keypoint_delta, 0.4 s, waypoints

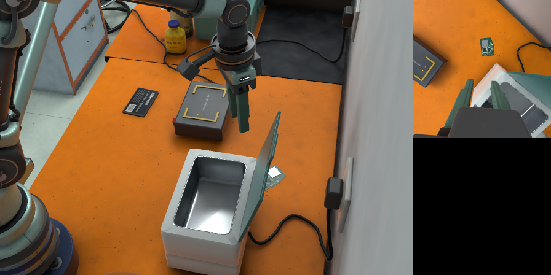R 28 621 635, 6 100 3, 34 1 -94, 29. Camera 1567, -4 72 69, 100 5 0

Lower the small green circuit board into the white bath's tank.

R545572534482500492496500498
